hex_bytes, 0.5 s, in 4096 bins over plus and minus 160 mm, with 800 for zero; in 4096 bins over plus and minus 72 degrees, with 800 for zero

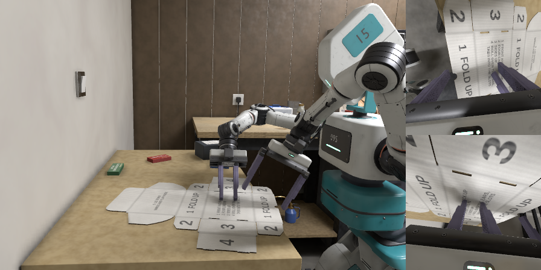R 92 385 997, -2 73 -68, 100 1 -2, 35. L 200 358 940, -44 90 2, -90 -44 5, 128. Base. Camera 404, 0 18 98, 100 -2 0

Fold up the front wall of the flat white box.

800800800800800800B9388B8559C17F97CB849000800800800
